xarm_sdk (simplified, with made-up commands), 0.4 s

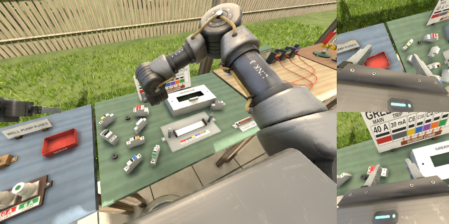R 620 -120 1012, 73 -8 -68, -4 -100 7, 66. L 590 316 1105, 57 -31 -77, -47 -88 0, 110. Base. Head -20 49. Camera 124 -26 1453, 62 -23 -75, -35 -94 0
right.set_servo_cartesian([619.6, -119.9, 1011.7, 173.7, -46.8, 2.3])
right.set_gripper_position(513)
left.set_servo_cartesian([590.2, 315.7, 1105.1, 179.8, -40.0, -28.1])
left.set_gripper_position(850)
base.move(0.0, 0.0, 0.0)
head.move(-20.2, 48.9)

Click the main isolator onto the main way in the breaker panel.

right.set_servo_cartesian([625.5, -44.6, 973.5, 179.0, -40.2, -15.6])
left.set_servo_cartesian([590.0, 314.5, 1105.4, 179.8, -39.9, -28.1])
